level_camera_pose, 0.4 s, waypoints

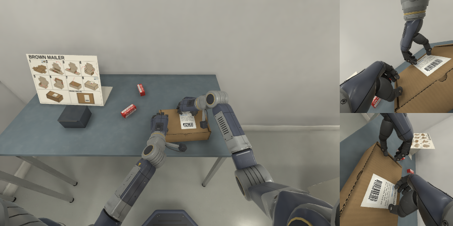R 95 592 494, 13 92 37, -96 3 28, 45, tips 15 18 125, 21 80 125, 4 75 126, -12 76 122, -27 78 109. L -25 590 426, 4 81 59, -5 59 -81, 22, tips 15 -30 124, 21 -67 125, 4 -67 125, -13 -67 121, -27 -69 110. Base. Head 0 50. Camera 691, 0 77 64, 100 0 0
R524648374513592537404503528045t500500500i500500500m500500500r500500500l500500500 L494648356504581559495559419022t500500500i500500500m500500500r500500500l500500500 B500500500 E500500

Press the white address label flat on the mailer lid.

R531649365514592536404503528044i501498501 L494648357504581559495559419029t500507501
